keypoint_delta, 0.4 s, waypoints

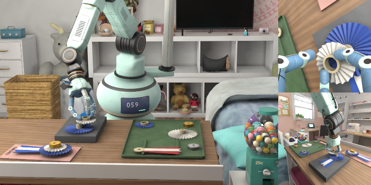R -217 508 1759, 26 82 -51, -35 58 74, 38, tips 0 -27 147, 23 13 147, -23 13 147. Camera 599, 0 23 97, 100 2 0

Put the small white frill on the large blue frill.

R471504494500497500504495492i498500500m502500500
